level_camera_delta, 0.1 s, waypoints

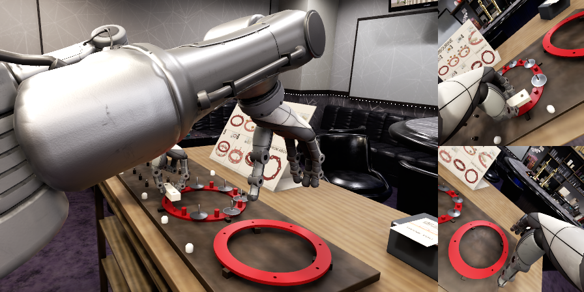R 103 185 508, 0 100 0, 80 0 59, 104, tips 9 -10 133, 25 112 135, 7 113 135, -11 113 131. L -113 301 772, 0 100 1, -87 0 -49, 19, tips 15 -32 134, 26 -67 135, 7 -68 135, -11 -47 60. Camera 376, 1 24 97, 100 -3 0

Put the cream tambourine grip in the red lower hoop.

R500500501 L499509496500500500485t501487496i499507498m500504498r500500500
